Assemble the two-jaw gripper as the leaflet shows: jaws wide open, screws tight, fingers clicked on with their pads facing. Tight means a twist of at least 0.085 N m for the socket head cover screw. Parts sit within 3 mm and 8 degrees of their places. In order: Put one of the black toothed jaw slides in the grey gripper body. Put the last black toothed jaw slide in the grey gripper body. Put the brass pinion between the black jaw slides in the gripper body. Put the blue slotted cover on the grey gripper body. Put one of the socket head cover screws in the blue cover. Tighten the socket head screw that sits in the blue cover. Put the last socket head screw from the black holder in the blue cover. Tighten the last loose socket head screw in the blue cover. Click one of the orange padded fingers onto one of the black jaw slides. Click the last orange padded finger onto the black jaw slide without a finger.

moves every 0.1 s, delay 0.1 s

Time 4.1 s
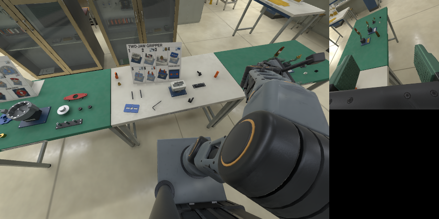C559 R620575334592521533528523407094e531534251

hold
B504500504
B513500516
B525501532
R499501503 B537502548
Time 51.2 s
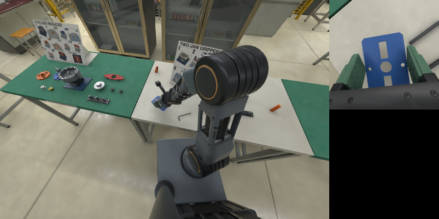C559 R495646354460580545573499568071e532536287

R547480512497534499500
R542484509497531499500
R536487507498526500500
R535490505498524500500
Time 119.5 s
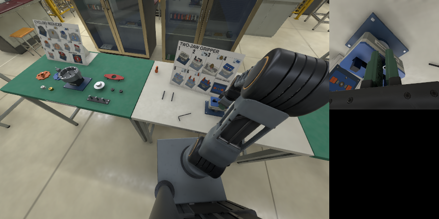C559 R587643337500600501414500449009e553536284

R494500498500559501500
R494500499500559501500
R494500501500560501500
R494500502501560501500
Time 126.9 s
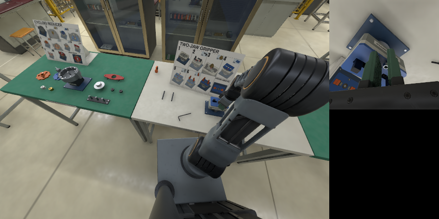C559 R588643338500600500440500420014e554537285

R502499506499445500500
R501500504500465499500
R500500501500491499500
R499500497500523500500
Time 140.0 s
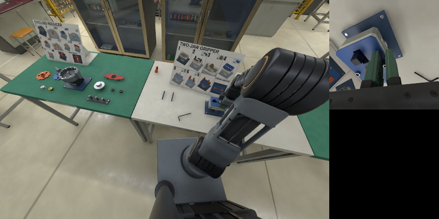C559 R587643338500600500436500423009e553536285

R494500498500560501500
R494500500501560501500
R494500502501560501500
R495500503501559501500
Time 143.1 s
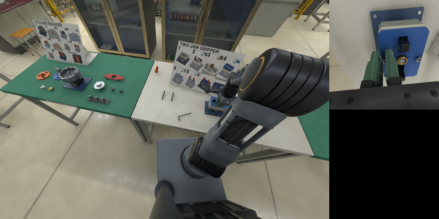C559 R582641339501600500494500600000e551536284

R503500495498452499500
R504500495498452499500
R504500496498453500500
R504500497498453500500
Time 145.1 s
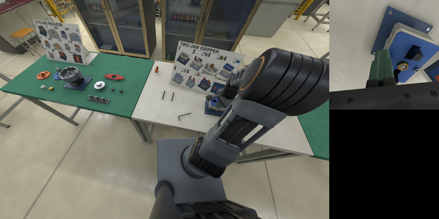C559 R583642339503600498475503597000e552536285

R501495501500507500500
R500496499
R500499500
hold
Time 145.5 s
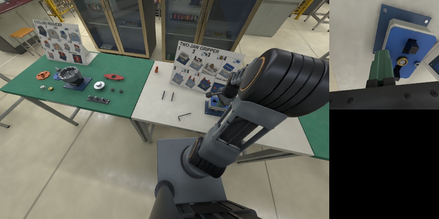C559 R583641339502600498481503598000e551536284

R499499500
R500492500
R499485501500499499500
R496479505503493497500
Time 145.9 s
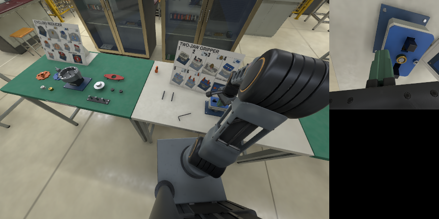C559 R583637339503600498481503598000e550535282

R491477510505486496500
R485479515504478495500
R481484520503472494540
R479489523501468494540
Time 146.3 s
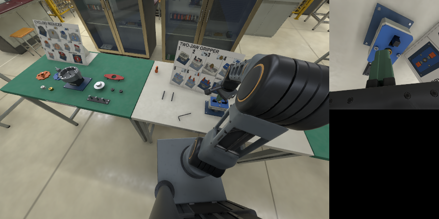C559 R577629345510599506452500588000e545534276

R477491525500466493540
R475493525499465493540
R474494525499465493533
R475496525499465493500
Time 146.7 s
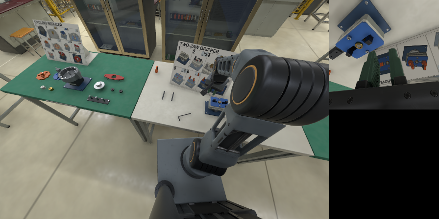C559 R567625356516598511415508552028e543534279

R475497526499466493500
R474498527498466493500
R473498527498466492500
R473498527498466491500
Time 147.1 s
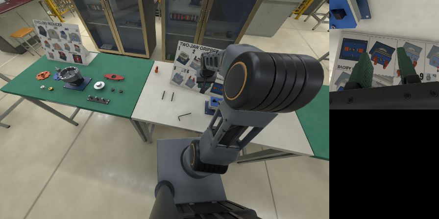C559 R556624367519597518402519502043e541535285

R473499527498466491500
R473500528498466491500
R472500528498466490500
R471500528498466489500
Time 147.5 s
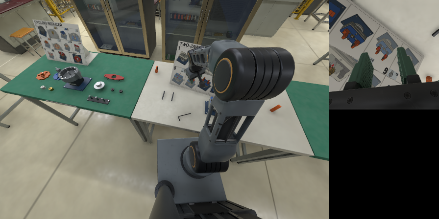C559 R544624379522594525417531453043e538538292

R471501529498466489500
R471502530498467489500
R470502530499467488500
R469503530499467487500
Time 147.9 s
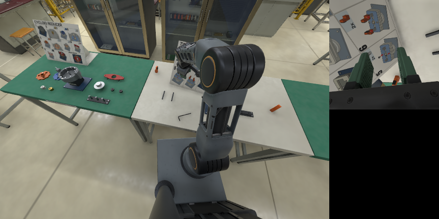C559 R531624392523591533457540419043e534542301

R469503530499467486500
R470503531499467486500
R469504531499468486500
R468505532500468485500
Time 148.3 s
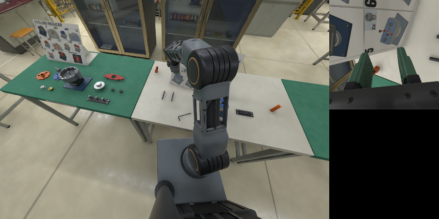C559 R518626406523587543510542410043e527549310

R468505532501468484500
R468505532501469483500
R467506533501469482500
R467508534502470481500
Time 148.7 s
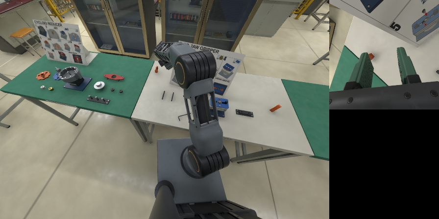C559 R503628420522582553560532426043e520558319

R467509533503471481500
R468510532503472482500
R470511531504474482500
R475512526504479484500
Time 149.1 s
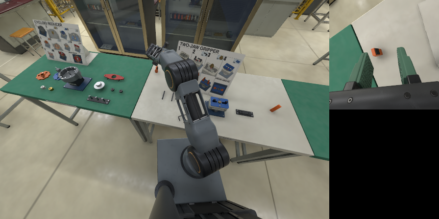C559 R490633434518574565591513460043e513573327

R480513520503484487500
R487512514502490492500
R493511508501494496500
R497507504501497498500
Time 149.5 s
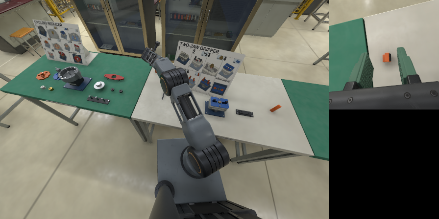C559 R483638440517570570597500476043e510583331

hold
hold
hold
R503503503500503500482
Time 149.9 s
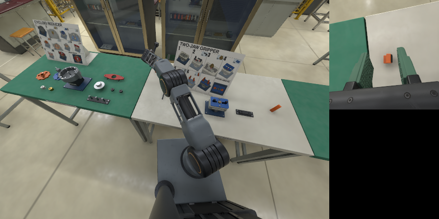C559 R483639441517569570597500477043e510584331

R505508506500505500500
R506516508500507500500
R507521509500509500500
R505525506500506500500
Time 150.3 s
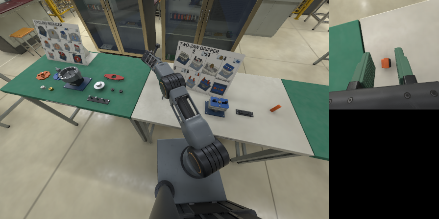C559 R485645444524569568594500467027e509595335

R502524502
R500519500
R500515500
R499509500
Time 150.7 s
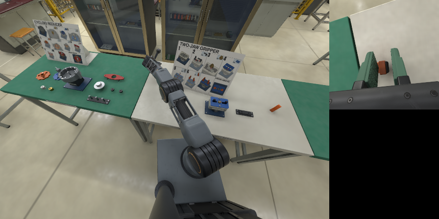C559 R486654445525569568594500466025e508602335

hold
R500500500
R500499500500500500475
hold
R500500500
hold
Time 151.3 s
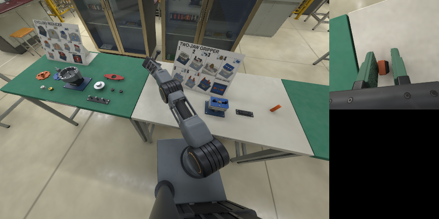C559 R486654445525569568594500466025e508602336

hold
hold
hold
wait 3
R500495500
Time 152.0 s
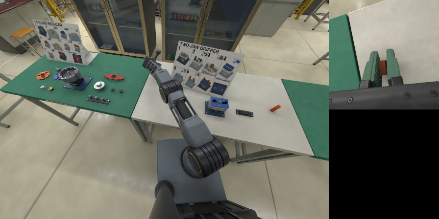C559 R486654445525569568594500466012e508602336

R500490500
R500483500
R500479500501500501500
R500480500
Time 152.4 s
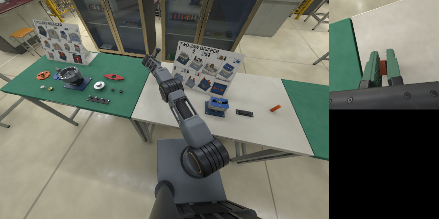C559 R486648445524569568594500466012e508598335

R501486500501500500500
R500494500501500500500
hold
hold
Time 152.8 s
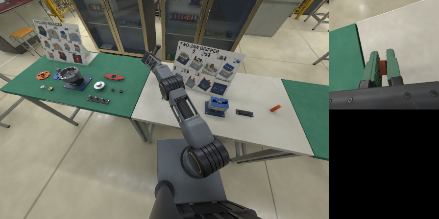C559 R486644445524568569594501466012e509595335

hold
B499500500
B490500500
B475500500
B462500500
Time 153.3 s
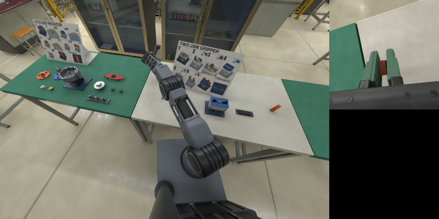C559 R486645444524569569594501466012e509595332

B456500500
B459500500
B470500500
B486500500
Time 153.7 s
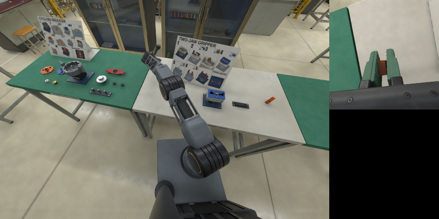C559 R486644445524568569594501466012e509595334

hold
hold
hold
hold
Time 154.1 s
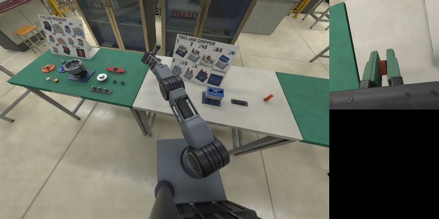C559 R486644445524568569594501466012e509595334

hold
R506499496498499499500
R513497490496498497500
R524493481495496496500
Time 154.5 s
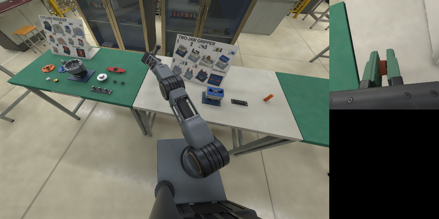C559 R487644443524569568594500467012e510590334

R533491472493495496500
R541489465493494496500
R545489463494494496500
R547489462495494498500
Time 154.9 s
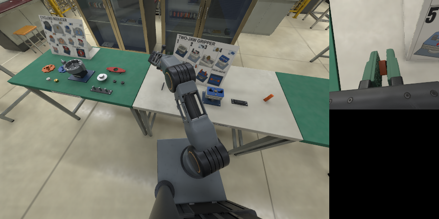C559 R502640431523573564596491475012e519566325

R547489462496495499500
R547488462497495500500
R547488462498496501500
R547489462500497501500
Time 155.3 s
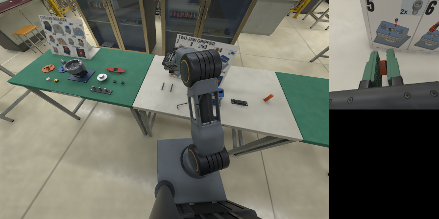C559 R522635414518576562598490484012e530549312

R547489463501498501500
R547489463501498502500
R548489463502499503500
R548489463503501503500
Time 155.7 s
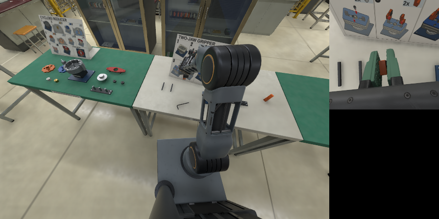C559 R542630397514575564599493487012e540540297

R547490463503502502500
R546490464504502502500
R545491466504503502500
R543493468504504501500
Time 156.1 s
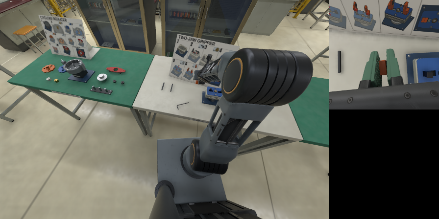C559 R562626381512572568599498485012e544535282

R540495471504505501500
R531497478503504501500
R520500486
R510502494500502500500
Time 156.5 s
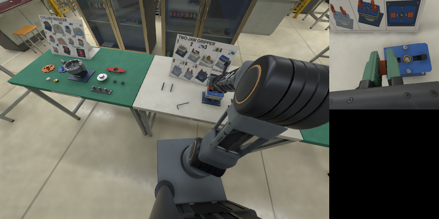C559 R577624370515569571598501480012e545534276

R504501498
R500500500500500500500
R500500500
hold
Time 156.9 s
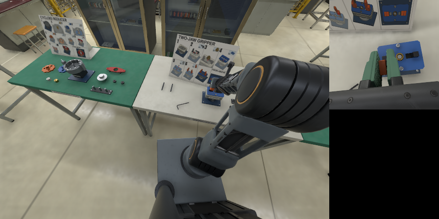C559 R578624369515569571598500479012e545534276

hold
R500500503
R501501505
R503503508499501500500
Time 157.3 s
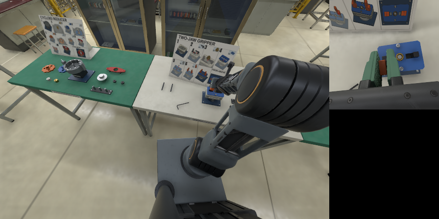C559 R578625370515569571598501479012e546534277

R503503510
R502504509
R502504506
R502505503
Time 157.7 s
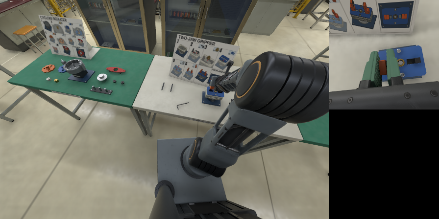C559 R579626373516570570597500478012e547535281

R501504501
R500504500
R500504500
R500504500
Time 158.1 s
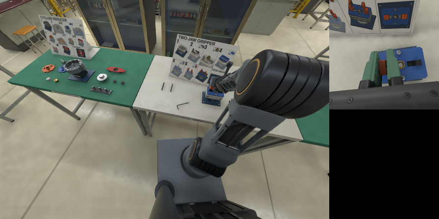C559 R580628374516569570597500478012e548535283

R500504500
hold
hold
hold
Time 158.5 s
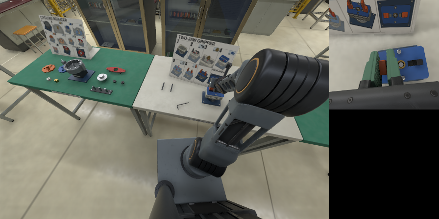C559 R580630374516570570598500478012e548535283

hold
R500503500
R500506500
R499508500
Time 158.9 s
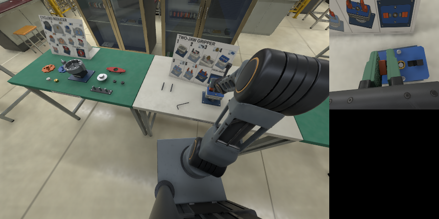C559 R580631374516569570598500478012e549536284

R499508500
R499507500
R499505500
hold
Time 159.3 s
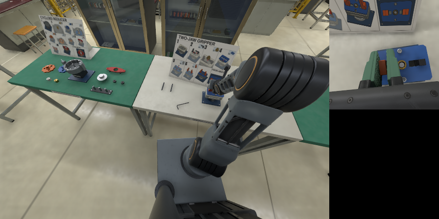C559 R579633374516569570598500478012e549536286

hold
R499501500
R499499500
R499498500
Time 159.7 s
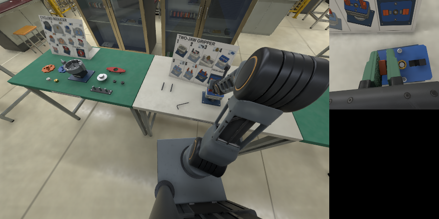C559 R579633374516570570598500478012e549536286

hold
hold
R500498501500501500514
hold
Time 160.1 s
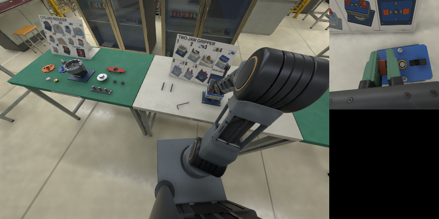C559 R579633374516570570597500477012e549536286

hold
R500498500
hold
hold
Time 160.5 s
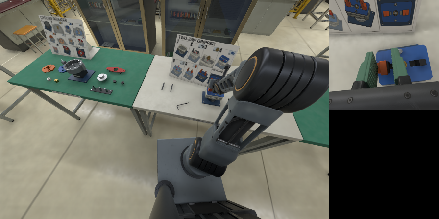C559 R579632374516570570597500477026e549536285

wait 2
R500493500
R500485500
R499481500500499500500
R499480500
